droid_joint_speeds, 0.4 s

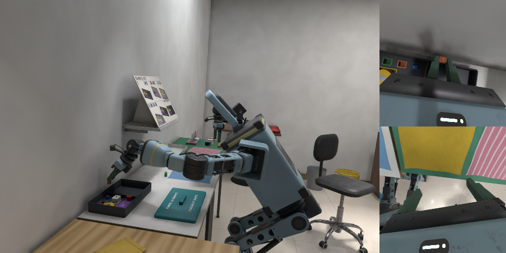R joints 145 83 -73 130 -64 114 -150, 343 -376 923, 0 1 -100, 38 -92 -1, 110. L joints 132 58 -88 76 77 -62 23, 722 452 851, 60 1 -80, 3 -100 1, 18. Torso joints 227. Base. Camera 43 1698 1352, 23 -96 -16, -97 -25 6

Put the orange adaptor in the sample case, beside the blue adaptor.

[0.00, 0.00, 0.00, 0.00, 0.00, 0.00, 0.00, 0.00, 0.00, 0.00, 0.00, 0.00, 0.00, 0.00, 0.00, 1.00, 0.000, -0.023, 0.080, 0.000]
